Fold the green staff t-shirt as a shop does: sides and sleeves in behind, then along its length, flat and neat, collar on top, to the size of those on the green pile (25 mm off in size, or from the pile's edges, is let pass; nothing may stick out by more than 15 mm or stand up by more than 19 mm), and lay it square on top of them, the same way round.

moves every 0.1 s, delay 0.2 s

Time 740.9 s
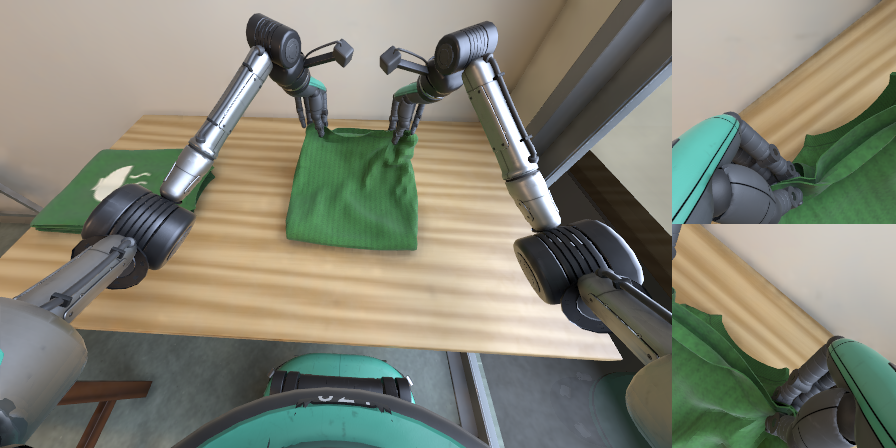C555 R534577370488599495489504599000t515536625i521552626m502550625r487547622l473549609e578570283 L492577375512599494481496402000t516462624i522448626m503454625r488453622l472452609e433565294 E503546

R499476485504500500500 L499476483504501500500
R499477484504500501500 L499477482504501499500
R499478483504499501500 L499478482504501498500
R499479482504499501500 L499479481504501499500
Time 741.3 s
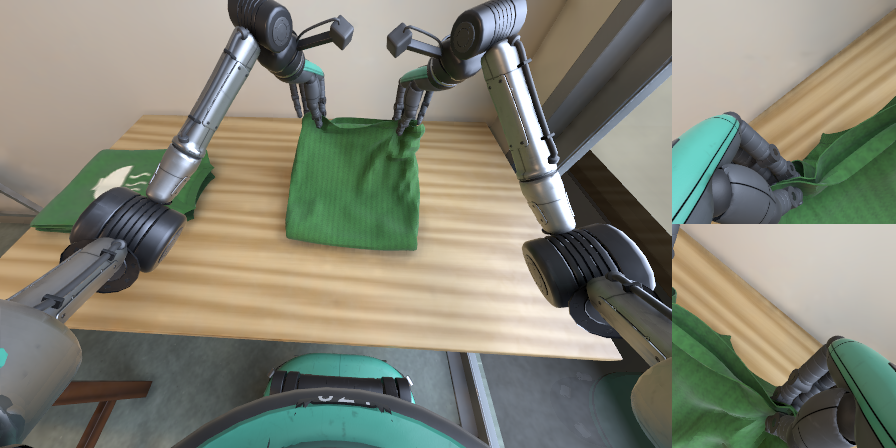C555 R534568364488599501488498599000t515536625i521552626m502550625r487547622l473549609e581570282 L491567369513599500480503402000t516462624i522448626m503454625r488453622l472452609e429565293 E503546

R499480481504499501500 L499481480503500499500
R499482481503499501500 L498482480503500499500
R499483482503500501500 L499483481503501499500
R499485483503500501500 L499485482503501499500
